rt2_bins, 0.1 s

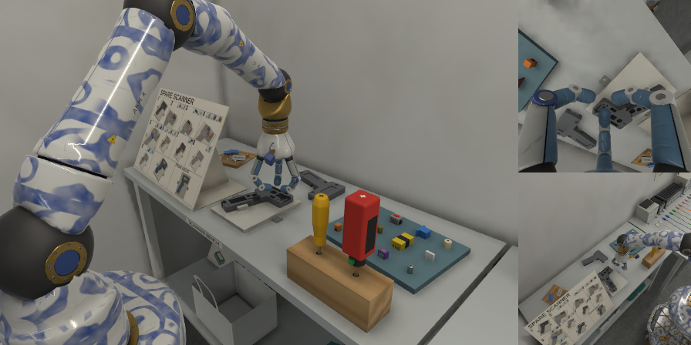R 585 18 898, -1 1 -100, 8 100 1, 24, tips 0 -23 133, 16 9 133, -16 9 133. Base. Camera -68 -421 1303, 73 55 -42, 58 -81 -5

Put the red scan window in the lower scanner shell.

0 128 128 128 128 128 128 225 128 129 128 128 128 128 128 128 128 128 128 128
